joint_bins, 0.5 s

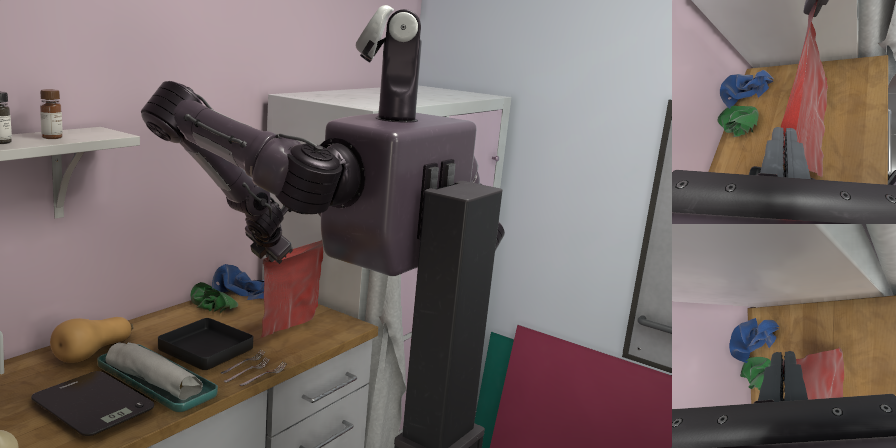R joints -7 40 5 128 -68 -69 -2, 468 -317 1112, 61 -22 -76, -79 -7 -61, 2. L joints 109 15 -135 117 -6 -29 -98, 457 -93 1126, 46 -60 -66, -87 -16 -46, 2. Torso joints 932. Base. Camera -739 1156 1708, 60 -75 -27, -77 -64 6

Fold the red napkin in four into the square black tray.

124 150 110 127 169 132 117 7 106 137 134 115 137 136 103 7 127 128 128 128
